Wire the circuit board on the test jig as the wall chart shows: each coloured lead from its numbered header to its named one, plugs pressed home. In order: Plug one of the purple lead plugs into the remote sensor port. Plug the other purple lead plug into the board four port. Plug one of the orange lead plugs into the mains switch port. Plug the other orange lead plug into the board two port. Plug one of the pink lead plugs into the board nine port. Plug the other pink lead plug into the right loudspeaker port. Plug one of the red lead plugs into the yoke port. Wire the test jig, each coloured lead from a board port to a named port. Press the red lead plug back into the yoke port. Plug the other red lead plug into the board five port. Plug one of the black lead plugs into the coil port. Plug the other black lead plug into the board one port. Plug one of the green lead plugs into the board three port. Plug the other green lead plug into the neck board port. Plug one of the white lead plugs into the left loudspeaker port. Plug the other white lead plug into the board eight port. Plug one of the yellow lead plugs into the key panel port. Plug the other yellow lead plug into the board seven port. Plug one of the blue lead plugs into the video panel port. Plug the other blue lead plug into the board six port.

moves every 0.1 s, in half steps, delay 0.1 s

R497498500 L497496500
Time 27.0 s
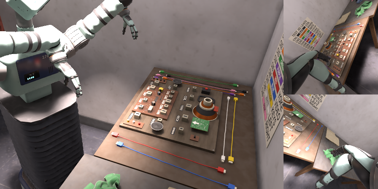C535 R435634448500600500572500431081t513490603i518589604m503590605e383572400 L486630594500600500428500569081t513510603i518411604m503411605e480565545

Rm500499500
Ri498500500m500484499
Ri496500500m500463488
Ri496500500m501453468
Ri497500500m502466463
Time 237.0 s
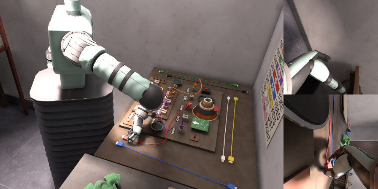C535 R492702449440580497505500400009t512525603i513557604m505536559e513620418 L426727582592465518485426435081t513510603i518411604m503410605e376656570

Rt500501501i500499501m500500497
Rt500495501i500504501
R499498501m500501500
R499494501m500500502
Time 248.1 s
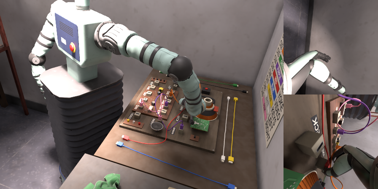C535 R570692504550561561423500564013t512520605i513555606m505537562e539602439 L394727591571465561519426436081t513510603i518411604m503410605e357656556

Ri500495500
Ri500494500
hold
Rt501507499i501494498
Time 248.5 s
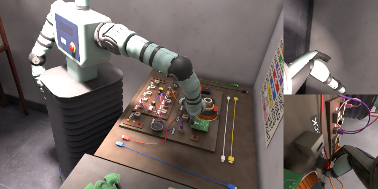C535 R570692504550561561423500564013t512518605i513551606m505537562e539602439 L394727591571465561519426436081t513510603i518411604m503410605e357656556

Rt501512498i502490497m500500497
Ri502489496
Rt501512497i502488496
Rt501513497i502486495m500500497
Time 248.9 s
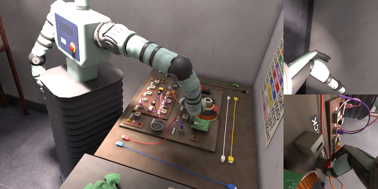C535 R570692504550561561423500564010t513521605i513551606m505537560e539602439 L394727591571465561519426436081t513510603i518411604m503410605e357656556

Rt501514497i502485495
Rt501515496i503484494m500500497
Rt501516496
Ri503483494m500500497
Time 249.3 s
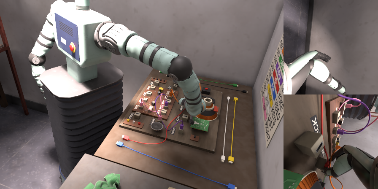C535 R570692504550561561423500564010t512522605i513551606m505537556e539602439 L394727591571465561519426436081t513510603i518411604m503410605e357656556

hold
hold
Rm500501498
R501496501
R501488501
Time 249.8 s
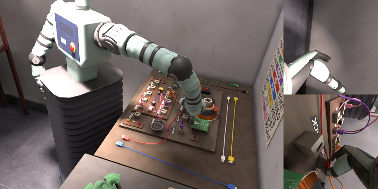C535 R570692504550561561423500564010t512522605i513551606m506538553e539601439 L394727591571465561519426436081t513510603i518411604m503410605e357656556

R500480500496500501500t501513497i502485495
R499476501484494510500t501509498i501489497
R500476500470488518500t501508498i501490497
R500476500456484526500t501510498i502489497m500500501
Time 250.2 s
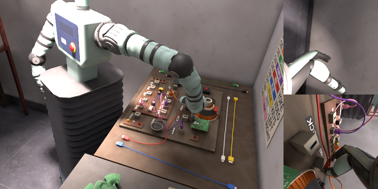C535 R570689503545569557421501561010t512522605i513551606m506538553e540595440 L394727591571465561519426436081t513510603i518411604m503410605e357656556

R503476497444482532500t501512497i502487496
R504478496439480535500t501513497i502486495
R504484496437480536500t502515496i503485494m500500499
R504490496437480533500t502516496i503484494
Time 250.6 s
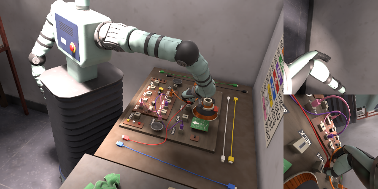C535 R570685501520594528413504549010t512521605i513550606m506538554e547589451 L394727591571465561519426436081t513510603i518411604m503410605e357656556

R503492497440480530500t502517496i503483494e541506594
R501494499450484526500
R501496501464490518500
R500498500479494510500
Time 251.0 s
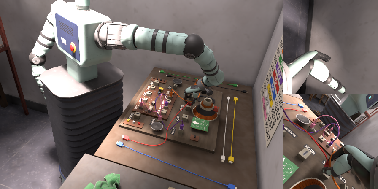C535 R570685499497600491407501536010t512522605i514550606m506538553e553591468 L395727592571465561519426436081t513510603i518411604m503410605e357656556

R497498500489496506500t501515496i501485495
R497496500t501511497i501489496
Rt501509498i502490497m500500501
Ri502490497
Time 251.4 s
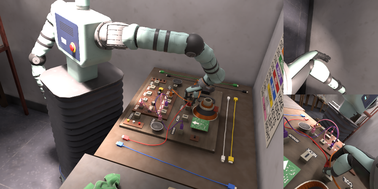C535 R570685499494598484406500534010t512521605i513551606m506538553e554592471 L395727591571465561519426436081t513510603i518411604m503410605e357656556

Rt501510498m500499502
hold
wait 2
R499496499
hold
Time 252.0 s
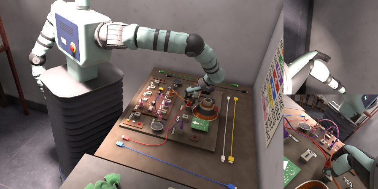C535 R570685499494598484406500534010t512521605i514551606m506537555e554591471 L395727591571465561519426436081t513510603i518411604m503410605e357656556

hold
hold
R494508506500506503500
R493520510500510503500
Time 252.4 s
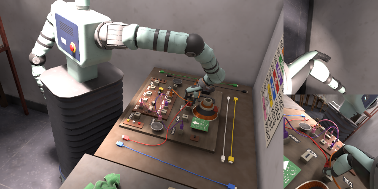C535 R569686499493598484407499536010t512521605i514551606m506537555e554592471 L394727591571465561519426436081t513510603i518411604m503410605e357656556

R496520507499508501500
R500514506
R501506507504500499500
R503498511506500497500
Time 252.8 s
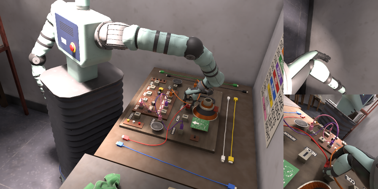C535 R569690500492598485408498539010t512521605i514551606m506537555e554596472 L395727591571465561519426436081t513510603i518411604m503410605e357656556

R503494514506500497500
R501492513506500497500
R501494510506500497500
R504496510
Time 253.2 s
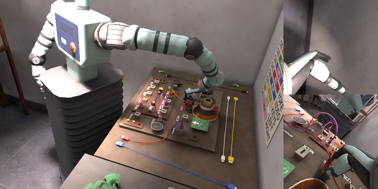C535 R570689503494599489408498539010t513521605i514551606m506537555e554595472 L394727591571465561519426436081t513510603i518411604m503410605e357656556

R503496509503500497500
hold
R500494503t500511497i501488496
R500492503t500513497i501487496m500501499
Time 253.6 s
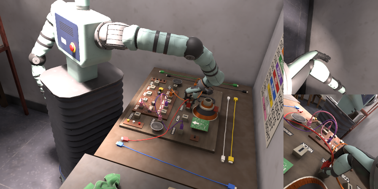C535 R571689504495599490408499539010t513521605i514551606m506537555e554595472 L394727591571465561519426436081t513510603i518411604m503410605e357656556

R500482503t500511497i501488496
R499474504t500510498i501490497
R501482510t501511498i502488497
R503494514501500501500t501510498i502490497
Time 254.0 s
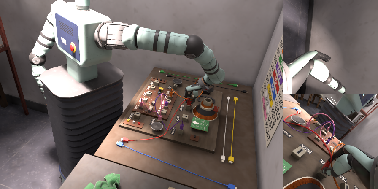C535 R571685505495599490408499539011t512521605i513551606m506538554e554593471 L394727591571465561519426436081t513510603i518411604m503410605e357656556

R501502513m500500501
R501504507
hold
R499498501
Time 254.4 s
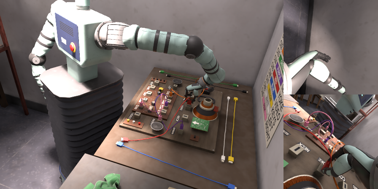C535 R572686507494599491408498539011t512521605i514551606m506538554e554595473 L395727591571465561519426436081t513510603i518411604m503410605e357656556

hold
hold
R500498503491498506500
R501500507483498511500
R501500507486500508500
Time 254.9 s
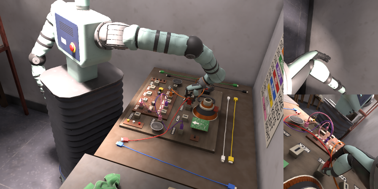C535 R572687507490598484408497538011t512521605i514551606m506538554e555597478 L394727591571465561519426436081t513510603i518411604m503410605e357656556

R499502504
R497504500
R499506499
Rt501512497i501489496
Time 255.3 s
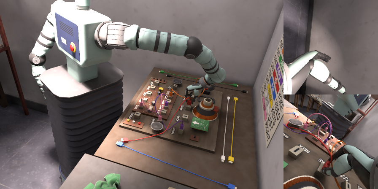C535 R572688507489598482408496539011t513521605i514550606m506538554e555598479 L394727591571465561519426436081t513510603i518411604m503410605e357656556

Rt501514497i502487496m500500499
Rt501515496i502486495
Rt501516496i502485495
Rt501518495i502484494m500500499
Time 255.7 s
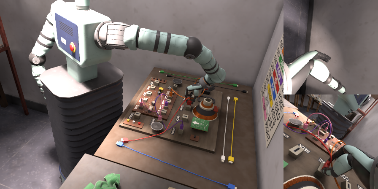C535 R572688507489598482408496539010t513521605i513550606m506538554e555598479 L394727592571465561519426436081t513510603i518411604m503410605e357656556

Rt502527491i504475489
Rt504536484i507467481
R497504497504500501500t504536484i507466480
R499506496507500502500
